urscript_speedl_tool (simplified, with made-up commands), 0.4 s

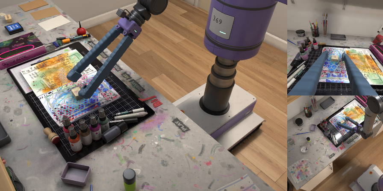R -240 673 742, -67 60 -44, -55 0 84, 85. Camera 1506, 0 70 71, 100 0 0

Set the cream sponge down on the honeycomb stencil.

speedl(in_tool([0.057, -0.001, -0.204, 0.00, 0.00, 0.00]), a=5)
rq_move(76)
